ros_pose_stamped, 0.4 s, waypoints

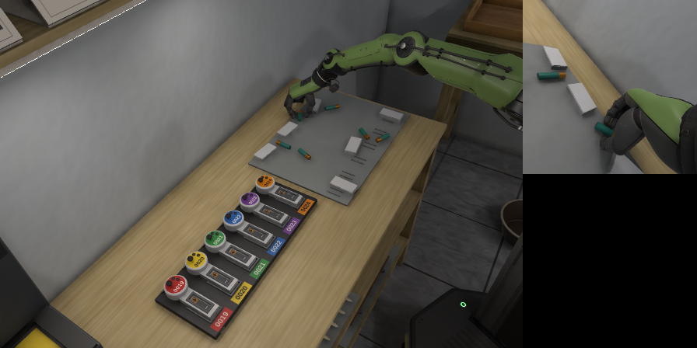R 157 -823 23, 0 -5 -100, 74 -67 3, 26, tips 15 26 124, 24 67 126, 7 67 125, -10 40 66. Base. Camera 870 150 918, -35 -63 -70, -84 53 -5
pose: {position: {x: 0.1570, y: -0.8228, z: 0.0233}, orientation: {x: 0.913, y: 0.408, z: -0.008, w: 0.022}}
gripper: {position: 0.0260}
thumb: {thumb_x: 0.0151, thumb_y: 0.0263, thumb_z: 0.1239}
index: {index_x: 0.0240, index_y: 0.0674, index_z: 0.1257}
middle: {middle_x: 0.0065, middle_y: 0.0673, middle_z: 0.1252}
ring: {ring_x: -0.0098, ring_y: 0.0398, ring_z: 0.0661}
base: {forward: 0.0000, left: 0.0000, turn_left: 0.000}

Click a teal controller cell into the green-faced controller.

pose: {position: {x: 0.1566, y: -0.8224, z: 0.0237}, orientation: {x: 0.913, y: 0.408, z: -0.008, w: 0.021}}
gripper: {position: 0.0104}
thumb: {thumb_x: 0.0151, thumb_y: 0.0333, thumb_z: 0.1246}
index: {index_x: 0.0240, index_y: 0.0569, index_z: 0.1258}
middle: {middle_x: 0.0065, middle_y: 0.0585, middle_z: 0.1253}
ring: {ring_x: -0.0098, ring_y: 0.0397, ring_z: 0.0661}
